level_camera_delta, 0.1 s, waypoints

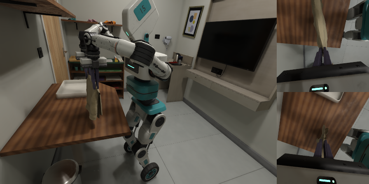R -335 304 869, -1 100 0, 86 1 52, 8. L -227 303 688, 0 100 0, 86 0 52, 7. Base. Camera 611, 3 42 91, 100 -7 0

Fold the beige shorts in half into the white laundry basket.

R500480500500500500496 L500480500500500500498 B500500500
